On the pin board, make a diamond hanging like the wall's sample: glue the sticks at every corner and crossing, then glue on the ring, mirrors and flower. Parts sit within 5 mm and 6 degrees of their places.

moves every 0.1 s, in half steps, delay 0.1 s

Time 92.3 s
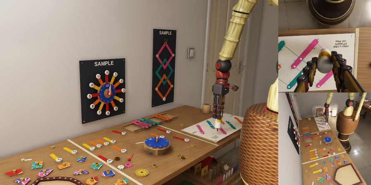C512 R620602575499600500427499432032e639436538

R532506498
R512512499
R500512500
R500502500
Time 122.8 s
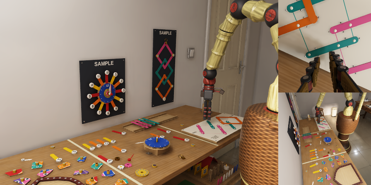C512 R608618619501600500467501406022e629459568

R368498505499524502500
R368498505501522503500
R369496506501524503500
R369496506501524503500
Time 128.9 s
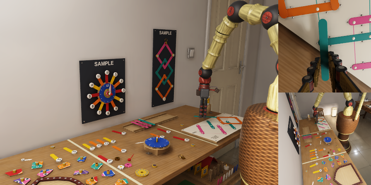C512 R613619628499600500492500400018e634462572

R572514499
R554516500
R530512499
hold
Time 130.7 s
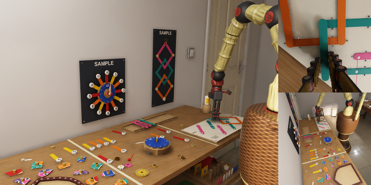C512 R627622628500600500497500400018e640463574

R504514496
R502510496500500500504
R501504498
hold
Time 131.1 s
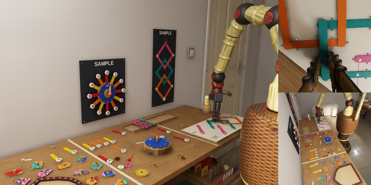C512 R627626627500600500497500400018e640465576

hold
hold
hold
hold
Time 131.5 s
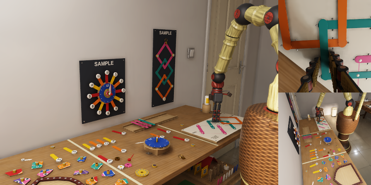C512 R627625627500600500497500400022e640465576

R493478496
R482460495500502500500
R441456493502512501500
R401472483500522500500
R373486485500528500500
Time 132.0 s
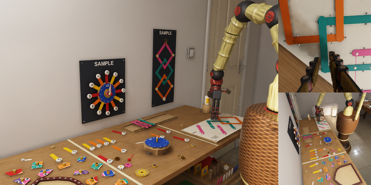C512 R623620627500600500494500400022e638461573

R366494486500530500500
R367498484500530500500
R368498482499530502500
R367496484501528503500
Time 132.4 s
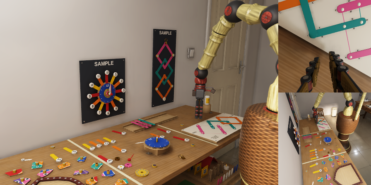C512 R596619624501600500474500404022e623463570

R367496484501528503500
R367496484499528502500
R369496485499530502500
R368496487501530503500
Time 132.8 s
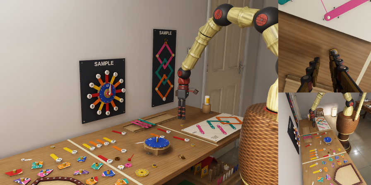C512 R566619621501600500453500412022e605470566

R370498486501530503500
R371498484501530503500
R373496485501528503500
R387498488501522503500
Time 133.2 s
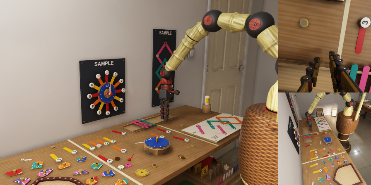C512 R539619618501600500435501424022e591479562

R406500491498516504500
R429506493498510504500
R446506495501504503500
R471504495
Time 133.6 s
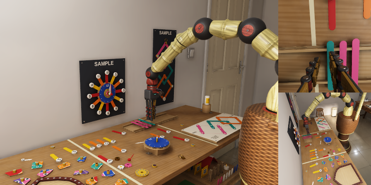C512 R520620617501600500427500431022e583487561

hold
hold
hold
hold
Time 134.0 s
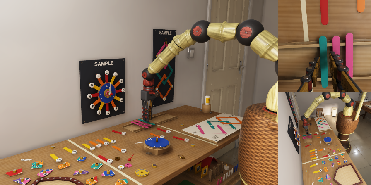C512 R517621616500600500427501431022e582488561

hold
hold
R504496502
hold
R506496501
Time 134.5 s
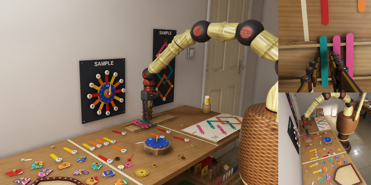C512 R518621616500600500428500431022e582488561

hold
hold
hold
R504508496
R507520495
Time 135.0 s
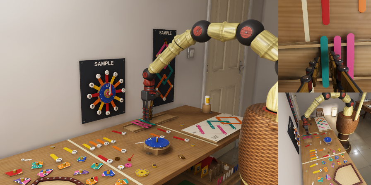C512 R518621617500600500428500431022e582488561

R508524493500502500500
R505516498
R503506499
hold
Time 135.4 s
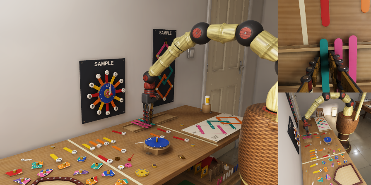C512 R519626616500600500427500432022e582491561

hold
R503494499500500500494
hold
hold
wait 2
